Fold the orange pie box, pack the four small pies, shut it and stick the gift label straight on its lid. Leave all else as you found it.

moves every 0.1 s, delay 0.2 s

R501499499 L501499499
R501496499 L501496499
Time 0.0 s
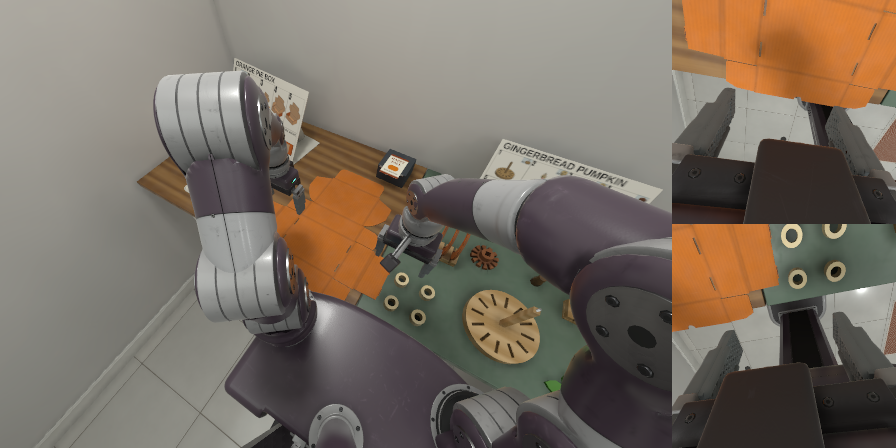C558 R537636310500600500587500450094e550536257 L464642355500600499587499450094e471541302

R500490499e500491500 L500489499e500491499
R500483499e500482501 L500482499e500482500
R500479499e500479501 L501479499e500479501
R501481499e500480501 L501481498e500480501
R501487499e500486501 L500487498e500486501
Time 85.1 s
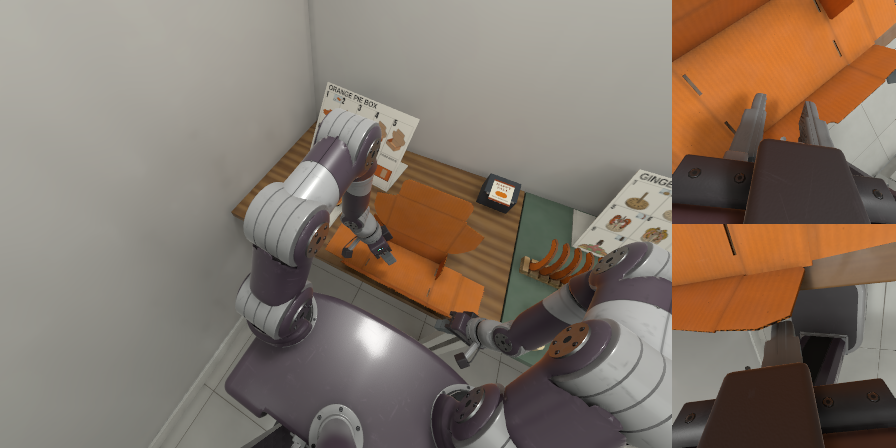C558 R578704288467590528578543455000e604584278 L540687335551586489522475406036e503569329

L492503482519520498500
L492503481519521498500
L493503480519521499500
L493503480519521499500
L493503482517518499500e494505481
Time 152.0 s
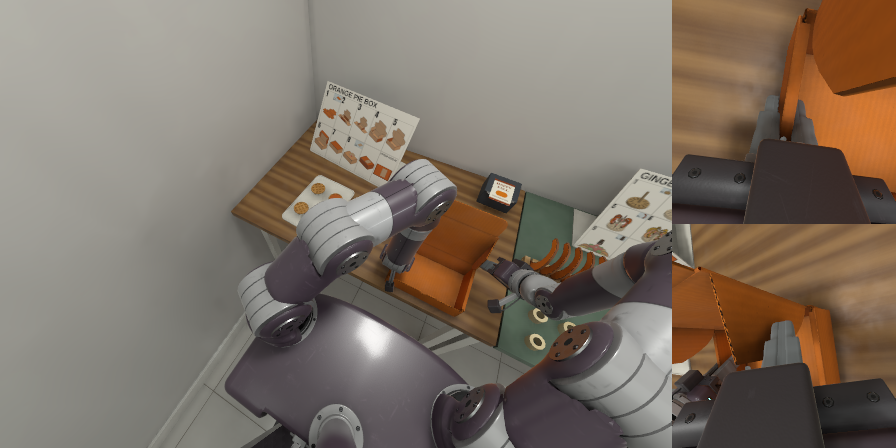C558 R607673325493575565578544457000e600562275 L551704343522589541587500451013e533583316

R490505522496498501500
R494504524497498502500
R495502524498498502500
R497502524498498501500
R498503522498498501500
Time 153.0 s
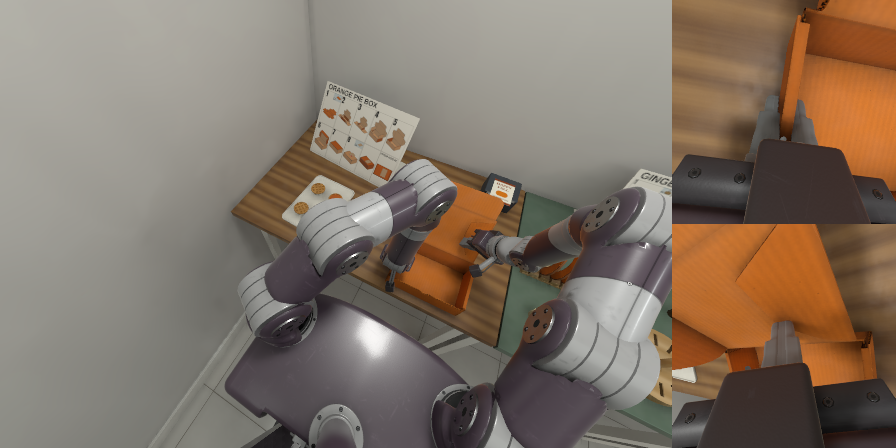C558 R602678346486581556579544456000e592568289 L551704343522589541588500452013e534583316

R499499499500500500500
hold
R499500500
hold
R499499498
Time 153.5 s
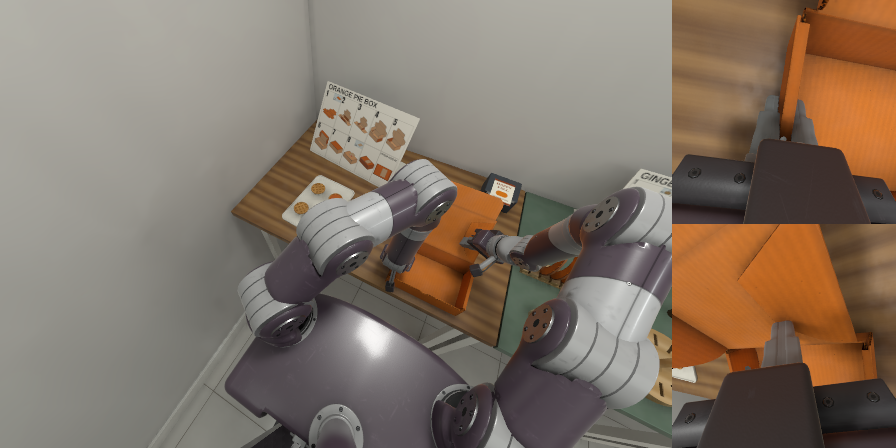C558 R602678346486581556579544456000e593568289 L551704343522589541588500452013e534583316

R499497492
R500494484
R502492476501500500500
R504491470
R508490469
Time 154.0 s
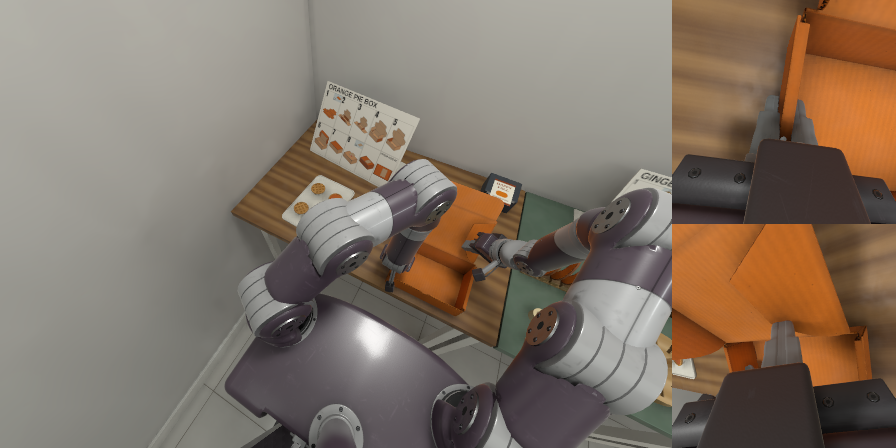C558 R602676341486581557579544456000e593567287 L551704343522589541588500452013e534583316

R513490471
R517492473499500502500
R519493474499499502500
R516496472499499500500
R510499469499500497500
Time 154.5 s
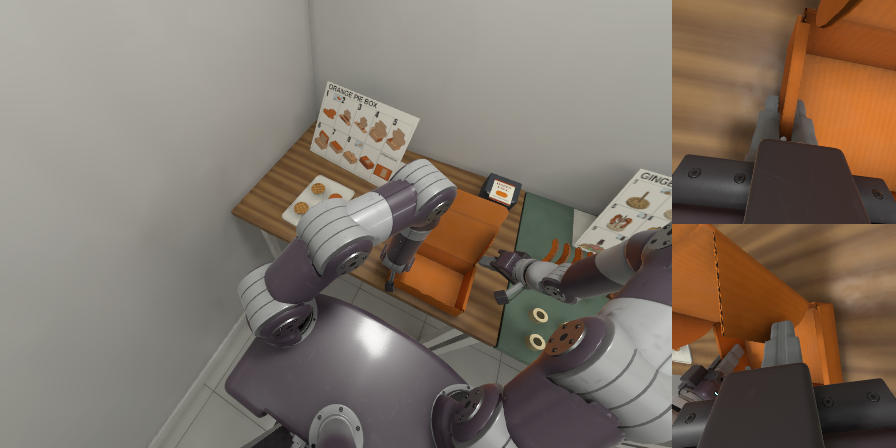C558 R609672325485581557578545456000e599561277 L551704343523589541587500451013e533583316

R504500467499501495500
R501501467499501495500
R500501472499500496500
R499501479499500497500
R499501489
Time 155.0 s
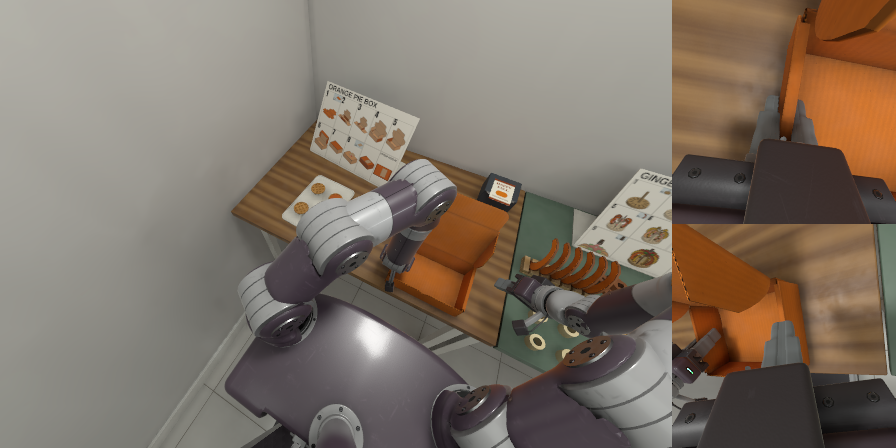C558 R614672308490582556580540456000e604558266 L551703343522588541587500451013e533583316

R499500497
hold
hold
R501498490499500499500 L499499499500500500519
R503497478498500499500
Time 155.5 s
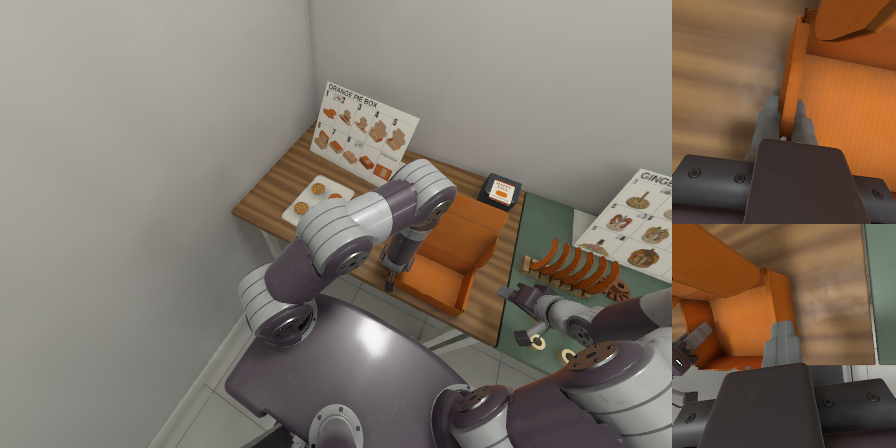C558 R614673304492583555581538455000e604558263 L551704343523588541587500451013e533583316

R505496468498499499500
R506496462497499499500 L498498499
R507497459497499499500 L497490498
R507497459497499499500 L497479496
R507496458497499499500 L496468494501499500500
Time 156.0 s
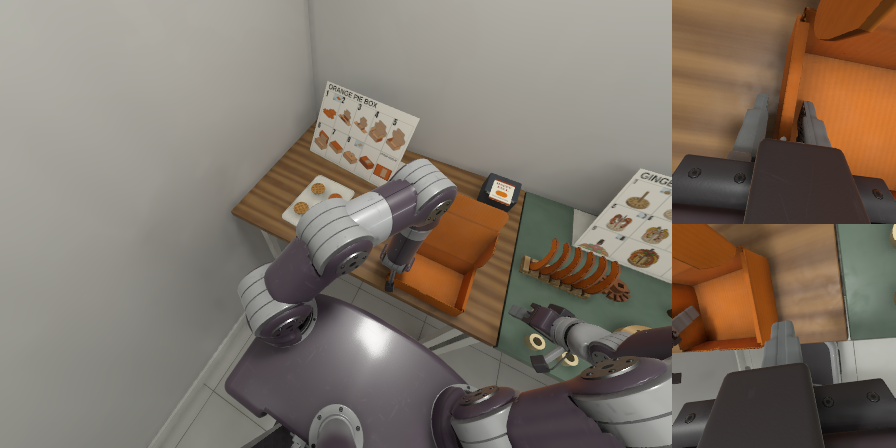C558 R617671289493585552582535455000e606555255 L551703343522589541587500451032e533583316

R507496459497499499500 L493462491500499500500
R506497466497499499500 L487464488498500497500
R503498475497500500500 L481469486497501495500
R501498487 L474475485495502493500e474475500
R499499497 L471480484494503491500e473480505
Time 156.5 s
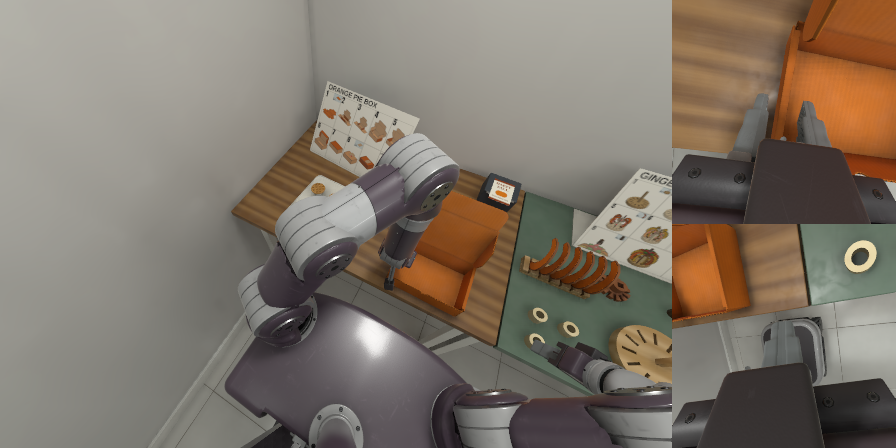C558 R621670268493588548583531454000e608553240 L547685338525588540587497451032e526567312

L474484485495502491500e476486506
L480488488496501493500e481491504
L489494493e489495503
L496498498499501499500e496499502
Le499500501
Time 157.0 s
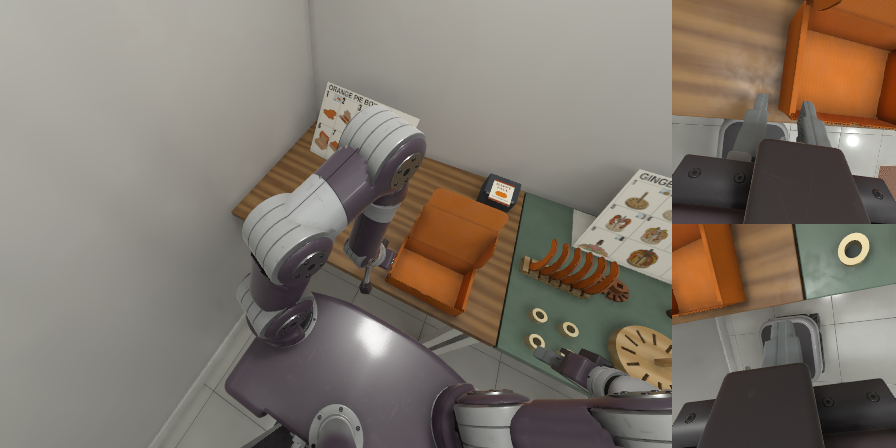C558 R622670266493588547583531454000e609553238 L535676330539587531584481449032e513557312

L499500500
B501499500
B508495501
B521488503
B533482505
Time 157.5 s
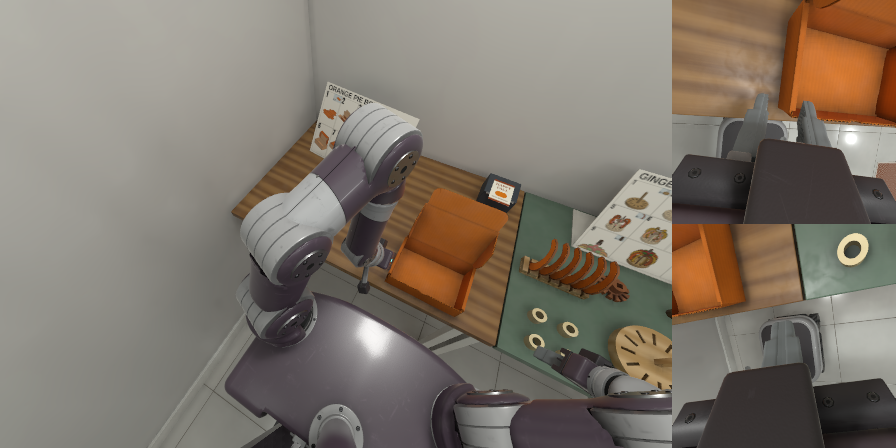C558 R622670266493588547583531454000e609553238 L535676330539587531584480449032e512557313

B539478506
R504502503 B539478505
B531483504
B518489503
hold
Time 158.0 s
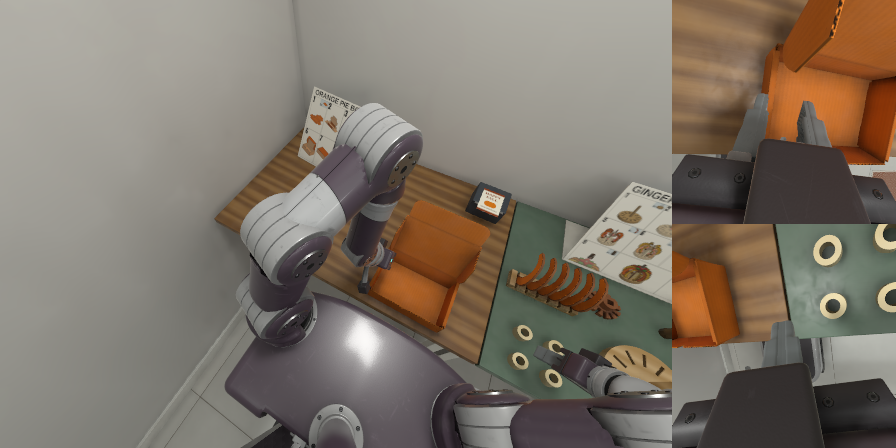C558 R621671265493588546583531454000e604553235 L534677330539587530584481449032e508557310

hold
hold
hold
hold
hold
